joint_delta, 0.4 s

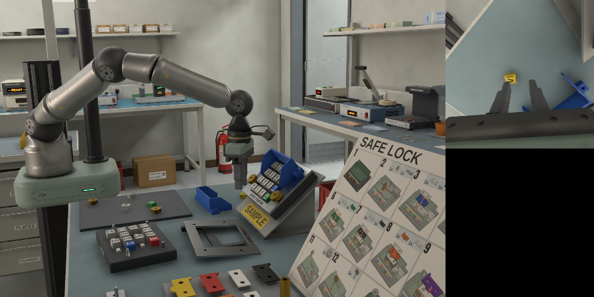R joints -36 56 33 66 -29 66 17, 434 527 50, 0 0 -100, 79 -61 0, 30. Torso joints 500. Base. Camera 1634 119 428, -94 28 -21, 29 96 -3

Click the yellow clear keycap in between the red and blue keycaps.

R479518497493491490498500 B500500500
